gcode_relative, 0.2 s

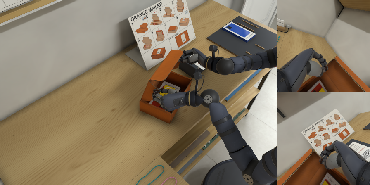R 587 -151 1027, 84 35 -41, 39 -92 0, 0, tips 17 40 124, 23 55 125, 5 53 123, -10 42 56, -22 41 51. L 597 78 1028, 81 -43 -41, -47 -88 -1, 0, tips 17 -39 124, 21 -53 125, 9 -53 124, -10 -42 57, -22 -42 52. Base. Camera 348 742 1855, 29 -58 -76, -89 -45 0

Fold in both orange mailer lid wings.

T1 G91 G1 X-13.6 Y6.5 Z-15.8 A0.5 B-1.1 C-1.2 S0.3
T1 M100 (middle) 0.0 1.0 0.7
T1 M100 (ring) -0.3 0.7 -1.1
T1 M100 (little) -0.5 1.0 0.2
T2 G91 G1 X-14.3 Y-5.2 Z-15.6 A-0.9 B-1.2 C0.8 S0.0
T2 M100 (thumb) 0.0 -1.3 -1.3
